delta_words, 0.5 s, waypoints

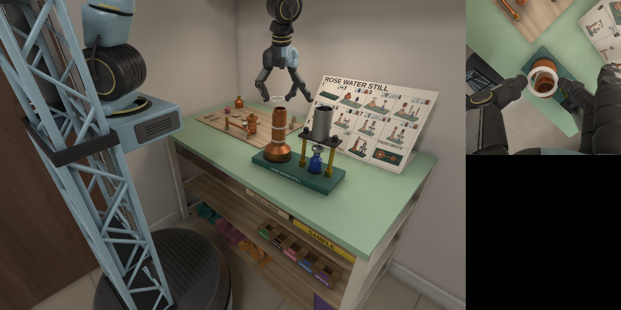R 146 269 842, 1 98 18, 100 0 -6, 51, tips 0 -40 176, 30 103 173, 0 35 178, -30 108 170. Base. Camera 1285, -3 52 86, 100 5 0

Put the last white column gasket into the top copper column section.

R right 7 down 5 near 25 tipaway 0 close 15t500506499i500505497m500491499r500500500 B500500500
